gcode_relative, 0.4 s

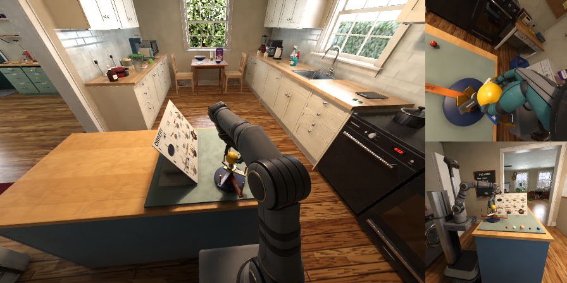R 451 28 1033, 11 16 -98, -54 -82 -19, 45, tips 13 10 105, 20 68 105, 5 67 106. Base. Head -5 39. Camera 24 152 1478, 77 -7 -63, -9 -100 0

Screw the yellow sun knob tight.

G91 G1 X-0.4 Y1.5 Z0.7 A0.1 B-0.1 C-25.1 S30.6
M100 (thumb) -2.1 -13.4 2.4
M100 (index) 1.2 6.9 1.0
M100 (middle) -0.2 7.5 2.2
